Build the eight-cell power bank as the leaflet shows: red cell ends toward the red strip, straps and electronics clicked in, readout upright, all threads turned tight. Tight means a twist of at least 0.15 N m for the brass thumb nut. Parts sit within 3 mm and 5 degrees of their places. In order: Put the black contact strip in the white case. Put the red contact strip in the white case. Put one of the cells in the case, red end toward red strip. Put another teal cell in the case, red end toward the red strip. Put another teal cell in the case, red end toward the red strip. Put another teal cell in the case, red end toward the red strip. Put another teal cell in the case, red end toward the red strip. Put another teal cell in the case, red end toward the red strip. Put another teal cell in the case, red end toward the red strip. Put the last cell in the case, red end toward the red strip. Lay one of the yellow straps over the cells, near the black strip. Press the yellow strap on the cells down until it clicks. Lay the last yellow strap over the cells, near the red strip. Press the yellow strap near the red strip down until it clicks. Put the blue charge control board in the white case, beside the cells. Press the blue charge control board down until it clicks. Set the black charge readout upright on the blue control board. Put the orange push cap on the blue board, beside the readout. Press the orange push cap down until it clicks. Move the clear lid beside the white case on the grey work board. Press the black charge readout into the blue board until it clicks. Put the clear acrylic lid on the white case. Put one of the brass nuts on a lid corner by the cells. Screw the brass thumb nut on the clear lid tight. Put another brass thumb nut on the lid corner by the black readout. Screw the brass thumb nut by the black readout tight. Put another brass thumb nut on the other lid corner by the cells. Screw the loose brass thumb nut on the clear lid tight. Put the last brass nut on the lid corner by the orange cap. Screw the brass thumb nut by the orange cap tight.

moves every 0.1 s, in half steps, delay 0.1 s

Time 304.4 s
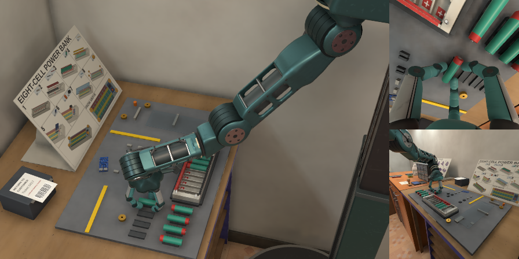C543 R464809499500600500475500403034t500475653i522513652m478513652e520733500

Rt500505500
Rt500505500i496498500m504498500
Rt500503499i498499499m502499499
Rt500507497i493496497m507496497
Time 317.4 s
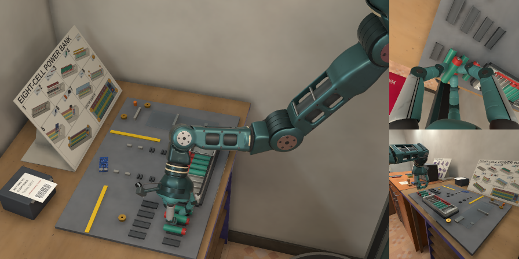C543 R485799483499600500527500596019t500478653i513508651m486508651e556742503

R529502604i495494497m504494497
R529502604t500514494i496493497m504493497
R529500602500498498500i496493497m503493497
R527500602i496493497m503493497
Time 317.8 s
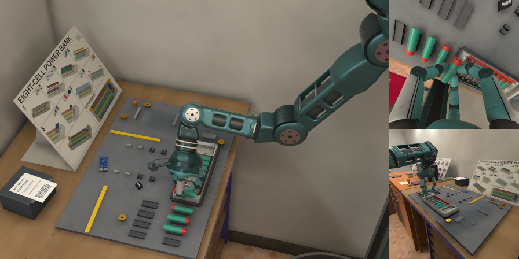C543 R492799505499600500527501596019t500478653i514508651m486508650e562746512

R526500598i496492497m503493497
R521500581i497492497m502493498
R516500560i497492497m502493498
R509508532i497492497m502492497
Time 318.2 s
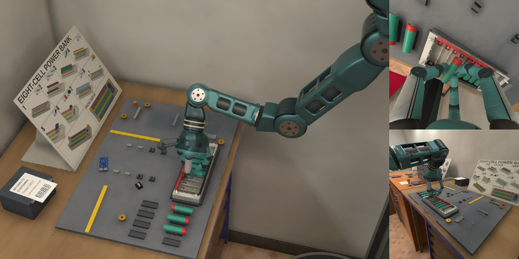C543 R497799524500600499527501596019t500478653i514508651m486508650e564746520

R503516509i498492497m502492497
R500514498i498492498m502492498
R500508498t500514493i498492497m501492498
R500504500i498492497m501492498
